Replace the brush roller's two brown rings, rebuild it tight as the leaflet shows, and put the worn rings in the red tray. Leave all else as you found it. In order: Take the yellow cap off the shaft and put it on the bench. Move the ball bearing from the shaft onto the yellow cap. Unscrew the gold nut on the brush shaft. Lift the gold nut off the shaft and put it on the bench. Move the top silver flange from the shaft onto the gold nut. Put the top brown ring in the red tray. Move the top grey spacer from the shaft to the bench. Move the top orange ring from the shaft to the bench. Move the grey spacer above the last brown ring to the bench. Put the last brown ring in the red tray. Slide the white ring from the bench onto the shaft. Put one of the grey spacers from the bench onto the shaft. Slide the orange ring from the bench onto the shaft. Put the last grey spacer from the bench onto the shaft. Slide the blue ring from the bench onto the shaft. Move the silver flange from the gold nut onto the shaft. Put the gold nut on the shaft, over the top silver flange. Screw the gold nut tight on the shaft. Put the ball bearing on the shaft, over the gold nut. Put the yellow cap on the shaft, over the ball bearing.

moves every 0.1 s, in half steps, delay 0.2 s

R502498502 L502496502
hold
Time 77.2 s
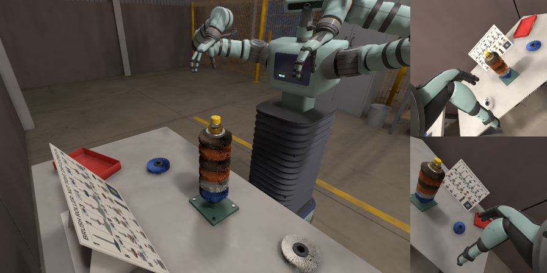C528 R498540478500600500423500436081t513490603i520589604m505590605e492524559 L575532423500600500576500564081t513510603i520411604m505410605e657509404

R502496502i501500500
Rm501500500 L502498502
Ri502500500m502500500
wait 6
Li501500500
Lm501500500
Li502500500m502500500
hold
hold
hold
hold
hold
B503503500
B510510499
B520520497
B530528495
B537535495
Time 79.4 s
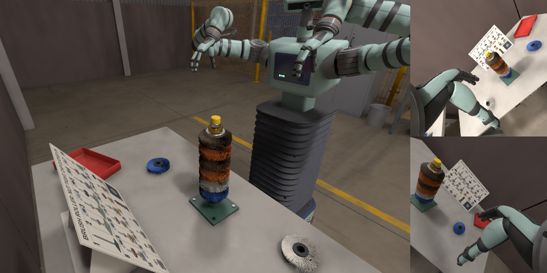C528 R498539478500600499423500436081t513490603i520589604m505590605e492524556 L575531422500600500577500564081t513510603i520411604m505410605e656509402

B541540495
B543542494
B541540494
B537536494
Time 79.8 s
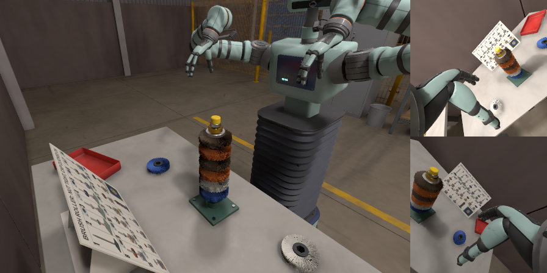C528 R494540456500600500422500437081t513490603i520589604m505590605e490524537 L570532400500600500577500563081t513510603i520411604m505410605e652509380

B531530495
B523522497
B513513499
hold
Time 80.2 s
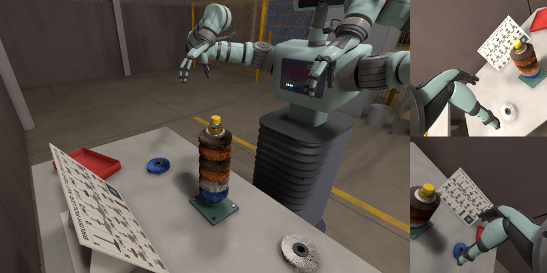C528 R491540435500600500421500438081t513490603i520589604m505590605e488524517 L566532377500600501579500562081t513510603i520411604m505410605e647509357

hold
hold
hold
hold
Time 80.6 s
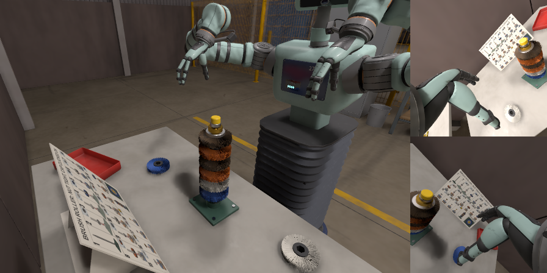C528 R490540431500600500421500438081t513490603i520589604m505590605e487524513 L565532373500600500579500562081t513510603i520411604m505410605e646508352

hold
hold
hold
hold
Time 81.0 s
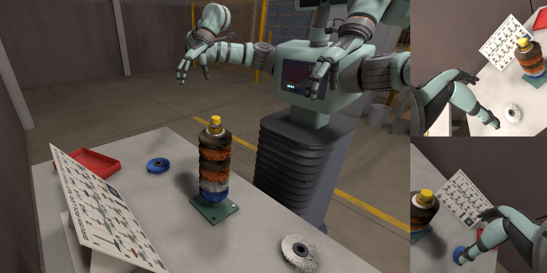C528 R490540432500600500421500438081t513490603i520589604m505590605e487524513 L565532373500600500579500562081t513510603i520411604m505410605e646509352

hold
R514506474500494500500t500504501i500492501m500495500 L485498486500504500500t500496501i500508501m500505500
R529514443500486500500t500510501i500487501m500489500 L468500468500508500500t500490501i500513501m500511500
R539522417500470500500t500512501i500487500m500488500 L459502456500518500500t500488501i500513500m500512500
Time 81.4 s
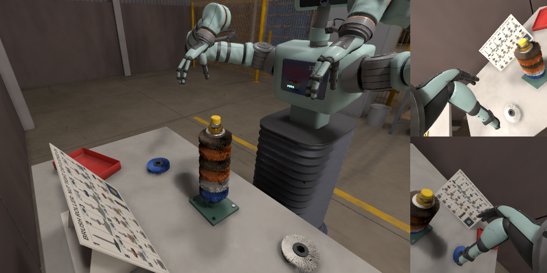C528 R490539432500600500421500438081t513490603i520589604m505590605e487524513 L565532374500600500579500562081t513510603i520411604m505410605e646509352

R549526402500456500500t500513500i500489500m500488500e516558409 L455502453500526502500t500488500i500505500m500512500
R550526407498460502500t500511500i500488500m500488500 L458500458498520502500t500496500i500504500m500505500
R545522420498472502500t500512500i500495500m500488500 L468498468498510502500t500496500i500503500m500504500
R537516435498484502500t500505500i500495500m500495500 L483496486t500491500i500506500m500504500
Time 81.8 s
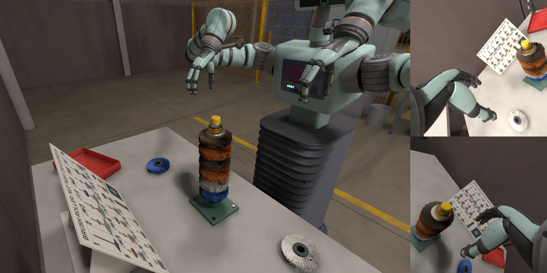C528 R498544415500600501436501423060t513502605i520573605m505577605e489531497 L557533365500600501586499551061t513498605i520425605m505423605e642514350

R530512449t500504500m500496500 Lt500498500i500501500m500502500
R516506475i500498500 Lt500493500i500504500m500504500
R505500495498500500500t501514498i499493499m500492498 Lt500502500i500499500m500499500
Rt500501500i500499500m500499500 L499498504m500499500
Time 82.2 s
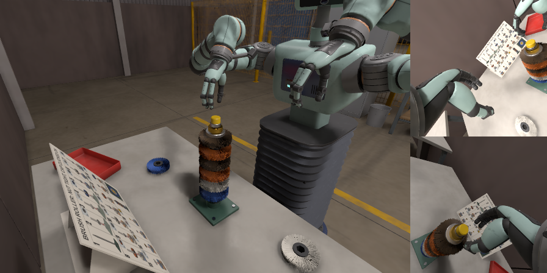C528 R505548401500600501447501415043t513511605i520566605m505567605e494535483 L552533360500600500588500547050t513492605i520429605m505428605e638516350

Rt500499500
hold
Li500499500
R502496502
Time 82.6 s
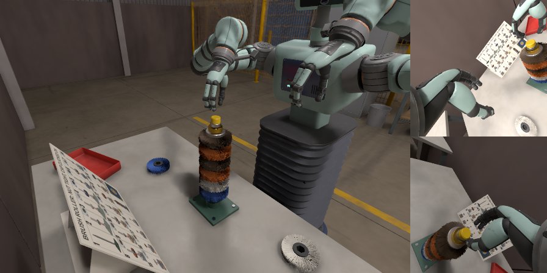C528 R506549398500600500447500415035t513516604i520563605m505564605e495536482 L552533361500600500588500547051t513492605i520429605m505428605e638516350

hold
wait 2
R501496504 L499494504
R501494506 L501492506
hold
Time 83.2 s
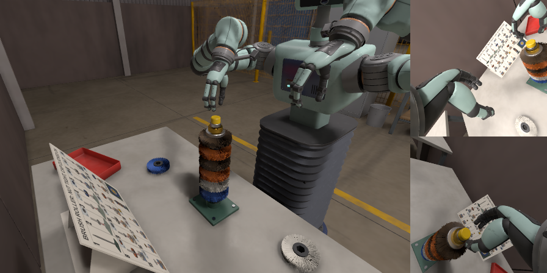C528 R507549398500600500447500415037t513514604i520564605m505565605e495536482 L552533361500600500588500547052t513493605i520428605m505428605e639516350

hold
hold
R500516500
R498534498
R498540498
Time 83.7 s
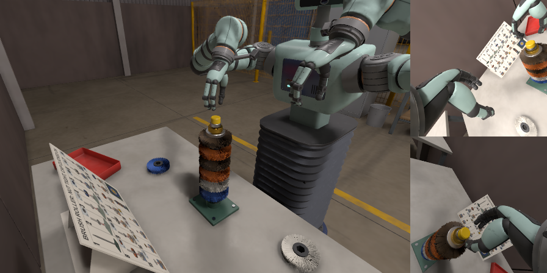C528 R506549399500600500447500415037t513514604i520564605m505565605e495535482 L552532361500600500588500547052t513493605i520428605m505428605e638516350

R498538498e504536499
R500522500e505528497
Re502512498
R502498502
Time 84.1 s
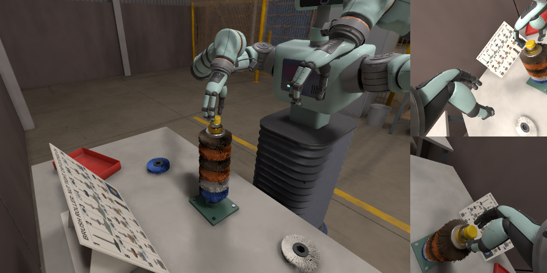C528 R506557397500600500447500415037t513514604i520564605m505565605e495542483 L552532361500600500588500547052t513493605i520428605m505428605e638516350

Rt500503500i500497500m500497500
Rt500505500i500495500m500495500
Ri500495500m500495500
Rt500504500i500495500m500495500
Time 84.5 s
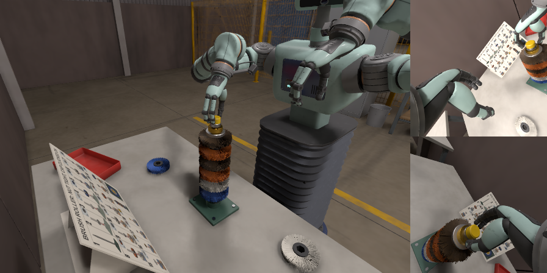C528 R506558397500600500447500415035t513516604i520563605m505563605e496543482 L552532361500600500588500547052t513493605i520428605m505428605e638516350

R501496504t500504500i500495500m500495500
Rt500504500i500499500m500495500
Rt500504500m500495500
Rt500501500i500497500m500499500
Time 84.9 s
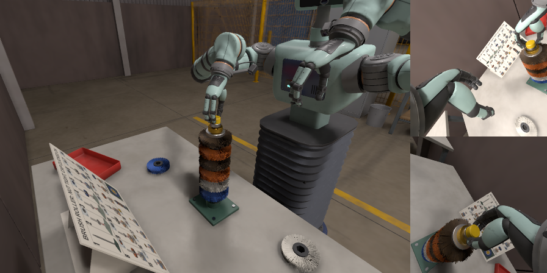C528 R506558397500600500447500415024t513521605i520558606m505557606e496543482 L552532361500600500588500547052t513493605i520428605m505428605e638516350

Rt501514496i499490498m500493497
Rt503528489i498482495m499486493
Rt504536482i497478492m499481490
hold
Rt505536482i497477491m500482491
hold
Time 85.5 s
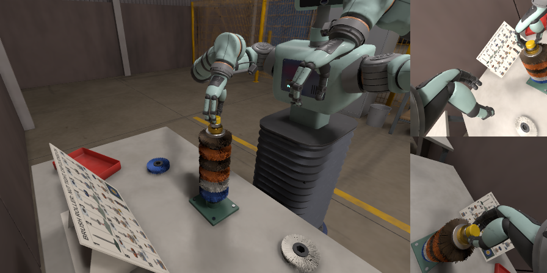C528 R506559397500600500447500415019t513524604i520557606m505555605e495543482 L552532361500600500588500547052t513493605i520428605m505428605e638516350

hold
R506488499
R506482499
R506480501
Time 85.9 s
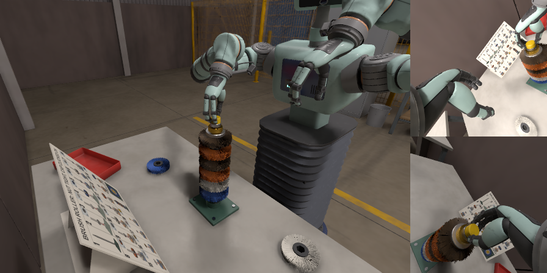C528 R505559397500600500446500416018t514524604i526555605m507553605e495543483 L551532361500600500588500547052t513493605i520428605m505428605e638516350

R503484503t510535481
R500484502
R498486502t513535481m496482491
R500490502
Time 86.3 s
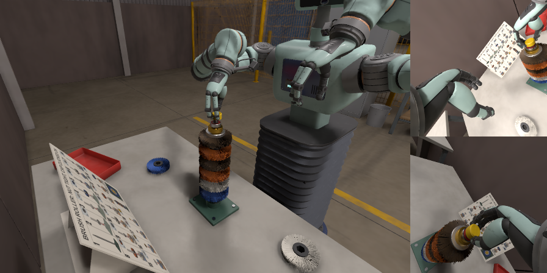C528 R506556397500600500447500415014t507526603i526552605m508553605e496541482 L552532361500600500588500547052t513493605i520428605m505428605e638516350

Rt514535481i490480491
hold
Rt513532482i489475488m501487493
R501494504t511530484i489476489m501490495
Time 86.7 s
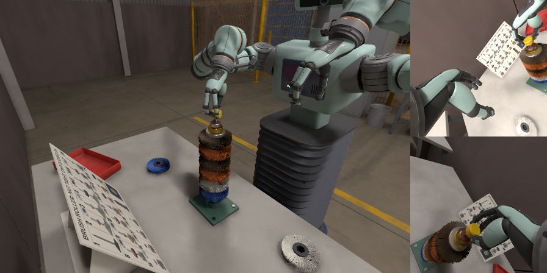C528 R506554397500600500447500415012t510528603i528554605m504550604e496540481 L552532361500600500588500547052t513493605i520428605m505428605e638516350

R507482506t508527487i490476490m500493497
R518470510t502525489i497478492m500501501
R549478519t498522490i503480494m501510505
R579498530t494518492i505481495m501510505
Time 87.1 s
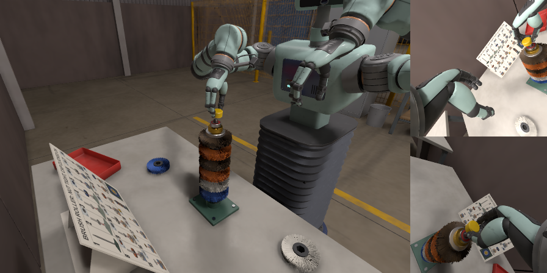C528 R507553397500600500447500415008t522529603i514560606m505539599e496539481 L552532361500600500588500547052t513493605i520428605m505428605e638516350

R593526542t494517493i500479494m500505502
R590552547t496516494i499477493m499500500e500518502
R568582542t498515494i498475492m500498499e501548504
R543606534i498474491e504574511
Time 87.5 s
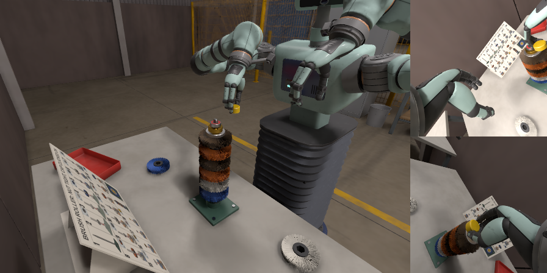C528 R521553403499600499447499415012t518530603i519562606m505548603e495535482 L552532361500600500588500547052t513493605i520428605m505428605e638516350

R525618526t500517493m501500500e508592520
R512622519i497477492
R507624514
R506624512
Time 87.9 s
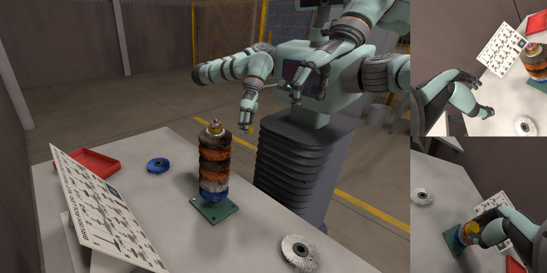C528 R532575409500600500447500415013t515528603i521559606m505547603e496549484 L552532361500600500588500547052t513493605i520428605m505428605e638516350

R505624507
R505622505
R505622503
R508620502m500501501
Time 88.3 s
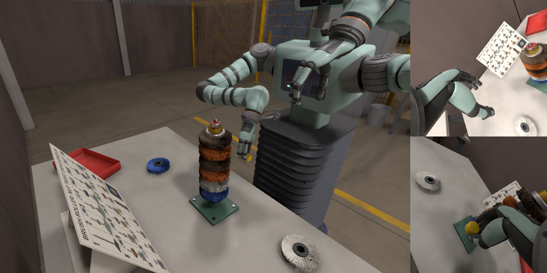C528 R533603411500600500447500415013t514528603i521559606m505547603e501568491 L552532361500600500588500547052t513493605i520428605m505428605e638516350

R507602504e524538514
R503582503e517526508
R502564502e513520505
R500546502t501514495i497483495
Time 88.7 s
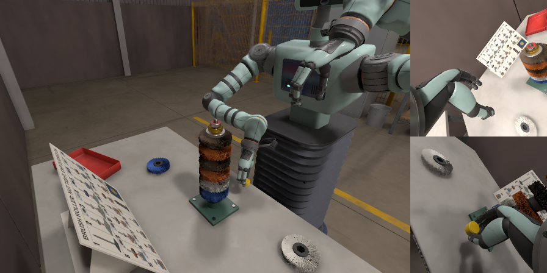C528 R535629412500600501447501415013t514528603i521559606m505548604e507580495 L552532361500600500588500547052t513493605i520428605m505428605e638516350

R500524502t500505499i499494499
Rt500499500i500501500
Rt500499500i500501500m500502500
Rt500498500i500502500m500503500
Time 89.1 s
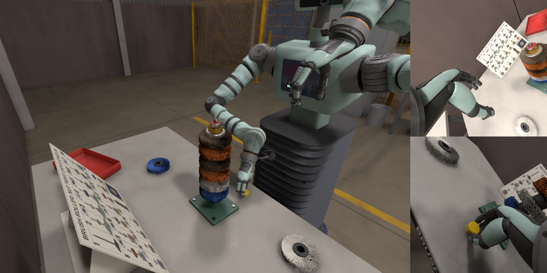C528 R535640412500600500447500415014t514527604i521560606m505548604e510584495 L552532361500600500588500547052t513493605i520428605m505428605e638516350

R500496502500498500500t500498500i500502500m500503500
Rt500494500i499505499m500509500
Rt500492500m500511501
Ri499501499m500510501
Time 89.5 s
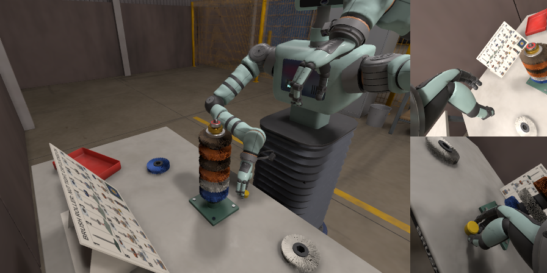C528 R535640412500600500448500415019t514525604i521563606m505550604e510584495 L552532361500600500588500547052t513493605i520428605m505428605e638516350

Rt499496501i500497500
Rt499498501
Ri500498500
Rt500499500
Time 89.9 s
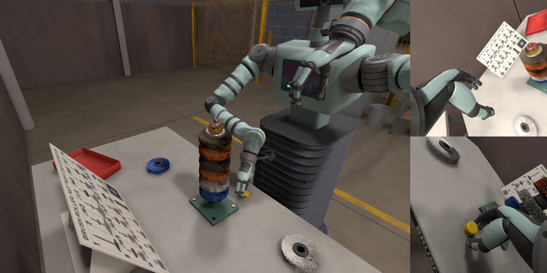C528 R535640412500600500448500415033t513517604i520565605m505562605e509584495 L552532361500600500588500547052t513493605i520428605m505428605e638516350

hold
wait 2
R502468502t500497500i500503500m500503500
R502436502t500496500i500504500m500504500
R500410498e480470489
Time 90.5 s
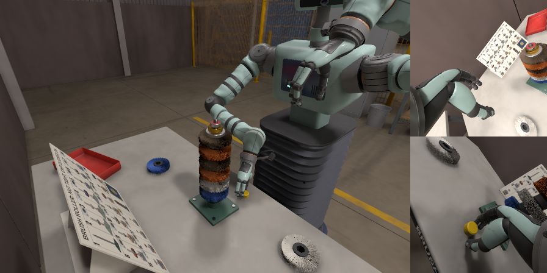C528 R535639412500600500448500415034t513516605i520563605m505562605e509584495 L552532361500600500588500547052t513493605i520428605m505428605e638516350

R501396496e478462481
R500384492e479456475
R500378490e481450467
R500376490502502498500e480442463
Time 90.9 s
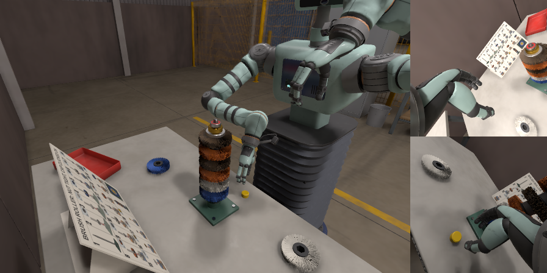C528 R535620411500600500448500415041t513512604i520567605m505566605e506578494 L552532361500600500588500547052t513493605i520428605m505428605e638516350

R498376489e481434459
R498376489
R496376491
R490378490502502498500
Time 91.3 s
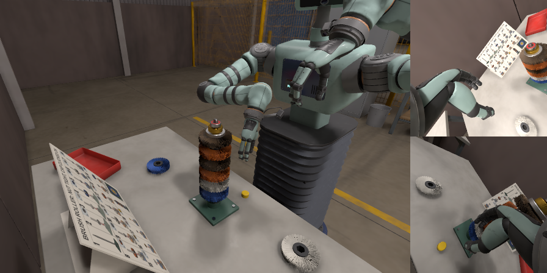C528 R535593408501600501447501415042t513512604i520567605m505566605e501566486 L552532361500600500588500547052t513493605i520428605m505428605e638516350

R484378488
R474380486
R465386484e494428492
R444402483e497454497
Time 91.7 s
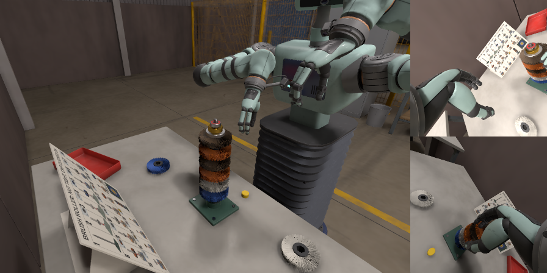C528 R532570405501600502446502416042t513512604i520567605m505566605e498546480 L552532361500600500588500547052t513493605i520428605m505428605e638516350

R427422479e498476502
R413460478498500502500
R412496480495498503500
R435530487
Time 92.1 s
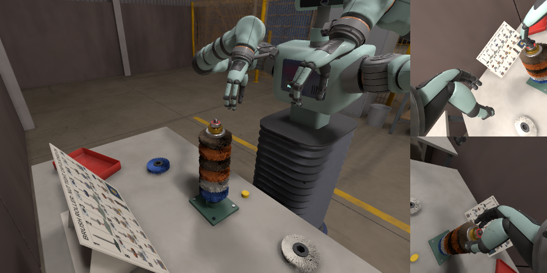C528 R518548400502600502447503416042t513512604i520567605m505566605e497534479 L552532361500600500588500547052t513493605i520428605m505428605e638516350

R464552494497500503500
R486560499
R498554502t500504500i500497500m500498500
R501532504t500506500i500495500m500496500
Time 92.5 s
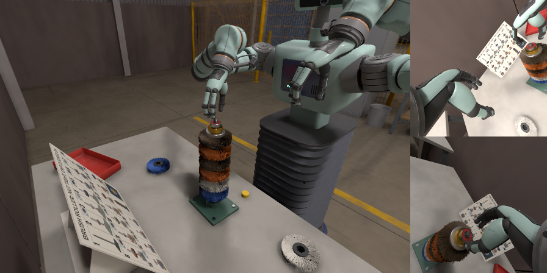C528 R506556397501600500447501415042t513512604i520567605m505566605e496541481 L552532361500600500588500547052t513493605i520428605m505428605e638516350

Rt500506500i500495500
Rt500505500i500495500m500496500
R502498502t500504500i500495500m500496500
Rt500504500i500495500m500496500
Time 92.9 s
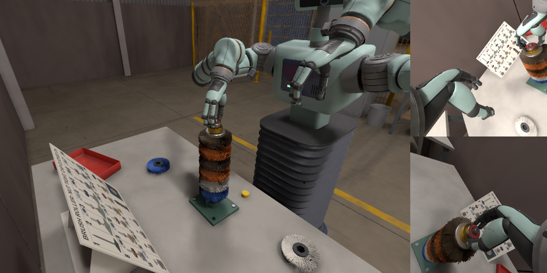C528 R506562397500600500447500415032t513518605i520562605m505563605e496547482 L552532361500600500588500547052t513493605i520428605m505428605e638516350

Rt500504500i500498500m500496500
Rt500499500i500501500m501496501
Rm501496501
Rt501506499i499496500m500499500
